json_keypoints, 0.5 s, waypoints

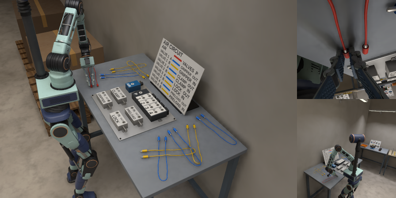R 224 173 15, -6 -66 -75, 100 -9 0, 13. Base. Camera -38 -1526 1161, 30 73 -61, 93 -38 1
{"arm": {"points": [231.3, 251.7, 105.2, 207.5, 174.1, 15.2, 240.4, 171.2, 15.1]}, "base": [0.0, 0.0, 0.000]}

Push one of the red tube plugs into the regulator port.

{"arm": {"points": [238.5, 242.9, 140.5, 218.0, 165.4, 50.2, 244.6, 163.1, 50.1]}}
